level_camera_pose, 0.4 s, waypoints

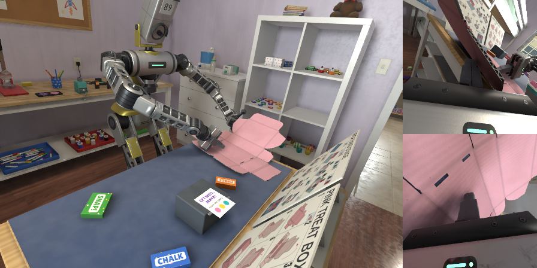R 153 470 932, 72 58 37, 54 -81 21, 0. L 277 444 1088, 18 0 -98, -93 -34 -17, 0. Base. Camera 494, 4 41 91, 99 -11 0
R538618483572558537554419521000 L569611522518500402407466483000 B500500500

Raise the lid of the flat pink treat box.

R538620483572559537555419521000 L561603514515510402408466482005
